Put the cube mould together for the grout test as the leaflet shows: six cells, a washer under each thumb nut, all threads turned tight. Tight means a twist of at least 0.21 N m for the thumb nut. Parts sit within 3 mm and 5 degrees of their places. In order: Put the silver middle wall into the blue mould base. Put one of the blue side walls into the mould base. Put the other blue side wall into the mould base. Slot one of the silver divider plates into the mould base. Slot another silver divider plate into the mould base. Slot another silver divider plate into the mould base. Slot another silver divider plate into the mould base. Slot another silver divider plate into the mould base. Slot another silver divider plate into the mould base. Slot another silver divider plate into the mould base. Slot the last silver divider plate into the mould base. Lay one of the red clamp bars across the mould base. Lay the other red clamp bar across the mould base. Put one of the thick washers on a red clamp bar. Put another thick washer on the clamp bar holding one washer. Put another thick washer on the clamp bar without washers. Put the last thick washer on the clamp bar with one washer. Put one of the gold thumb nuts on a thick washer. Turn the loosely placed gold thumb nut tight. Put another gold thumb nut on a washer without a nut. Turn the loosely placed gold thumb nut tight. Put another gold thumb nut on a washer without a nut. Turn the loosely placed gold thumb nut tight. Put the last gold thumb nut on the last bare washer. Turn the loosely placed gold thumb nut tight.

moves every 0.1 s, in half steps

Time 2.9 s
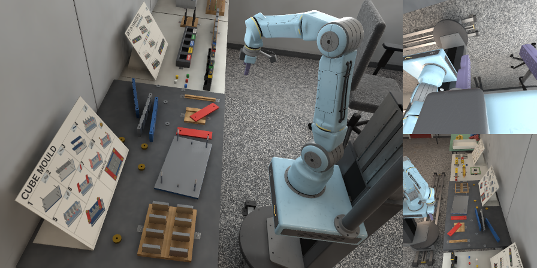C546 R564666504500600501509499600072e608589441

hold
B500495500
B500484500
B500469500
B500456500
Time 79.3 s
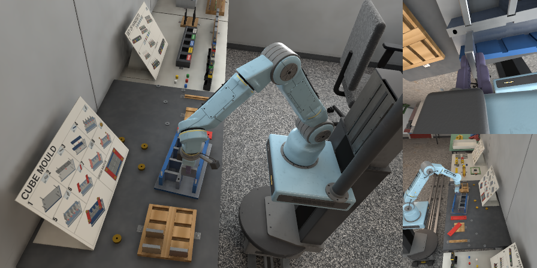C546 R508708405500600499520501598009e567609432

R500504500
R500508500
R500510500
R500510500
hold
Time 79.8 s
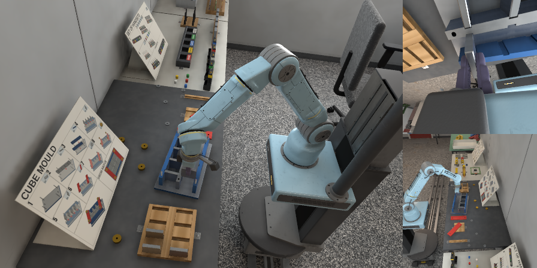C546 R508710405500600499520501598009e566610432

hold
hold
R500514500
R500532500
R500542500
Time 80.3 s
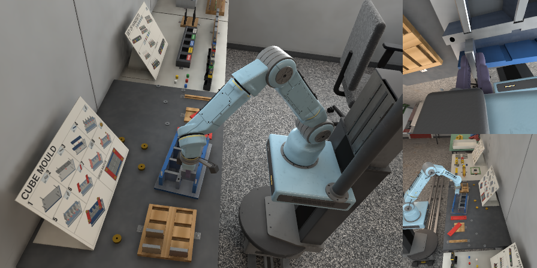C546 R508715405500600499520501598009e565611431

R500540500
R500530500
R500520500500500500513
R500510500
hold
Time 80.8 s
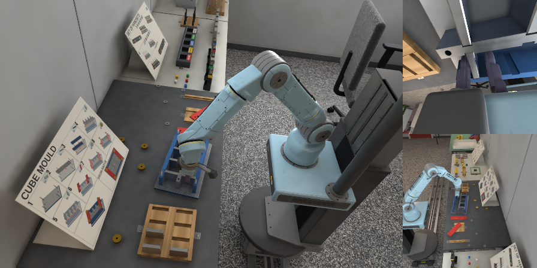C546 R508721405500600499520501598022e561615430

hold
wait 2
R501480497
R498458494
R493444483
R485446467
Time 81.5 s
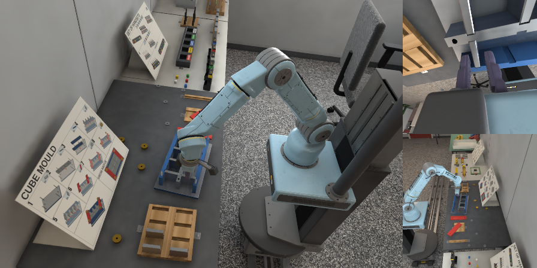C546 R508713403500600499520501598022e564612430

R471458440500496500500
R462474417500494500500
R457492406502494499500
R455498405500494500500
R455500405500494500500
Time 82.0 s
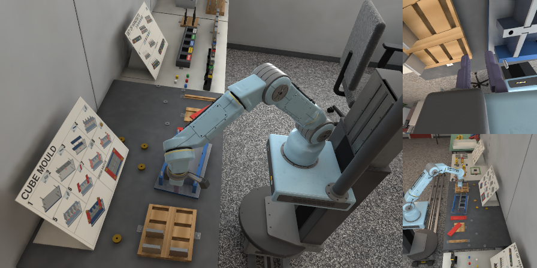C546 R497707382500600500516500599022e560621419

R455502405500492500500
R459504412501492502500
R463504421499494503500
R469506429498496501500
R471514440500496500500
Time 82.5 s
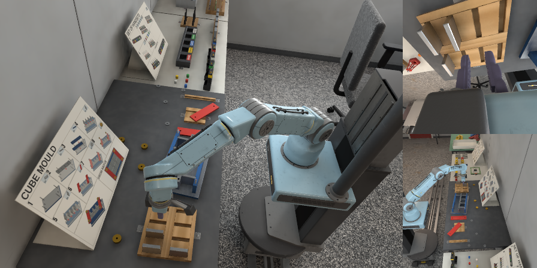C546 R486707359500600500510500599022e552642403

R476520451
R486528469
R493532486
R497520495
hold
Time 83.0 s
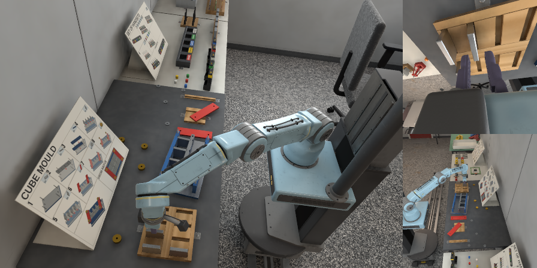C546 R483714351500600501509499600022e549658397

hold
hold
R498510501
R498520501
R498530501
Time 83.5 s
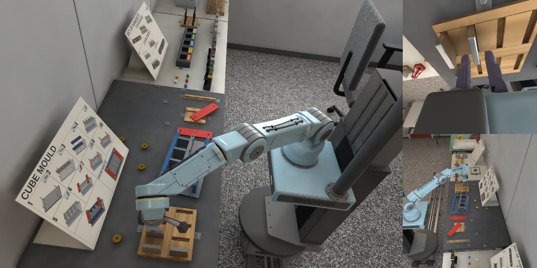C546 R482717351500600500509500600022e549659397

R499534503
R499532503
R500524500500500500490
R500514500
R499504503
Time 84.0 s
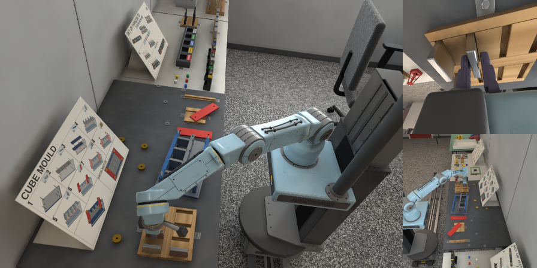C546 R482723352500600500509500600012e549661397

hold
R499500503
R501502502500500500488
R500500500
hold
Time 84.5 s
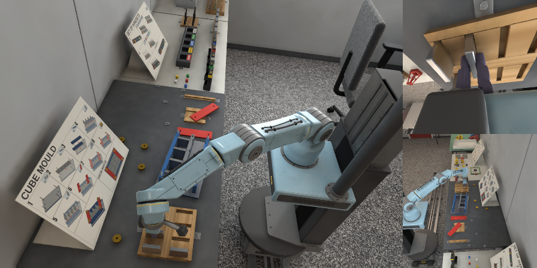C546 R482723352500600500509500600009e548660398

hold
hold
hold
R501480502
R502460506
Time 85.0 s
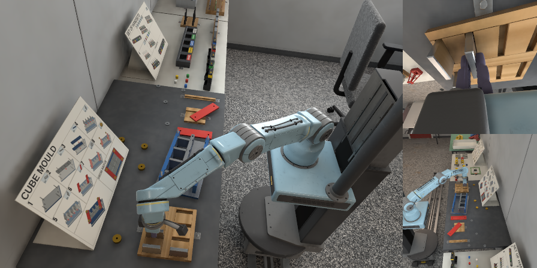C546 R482720352500600500509500600009e549659398

R509446523
R517444542500502500500
R524450564
R531466578500504500500
R535476587500506500500
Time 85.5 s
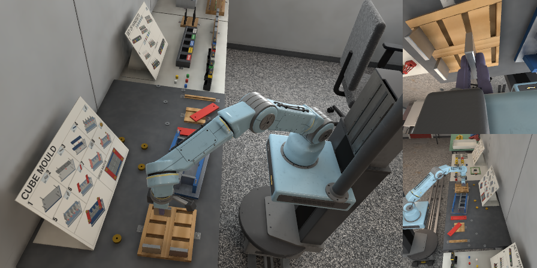C546 R489709368499600500511500599009e553636408

R538478591500506500500e525416565
R537480593
R537482593502504499500
R537482593502506499500
R537482593500506500500
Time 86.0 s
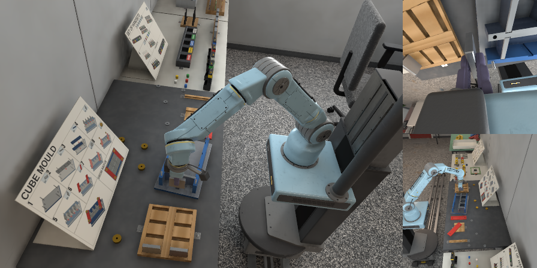C546 R499705393499600500516500599009e562616424

R538482595500506500500
R540482594
R537488589500504500500
R535496583500504500500
R529510560502504499500
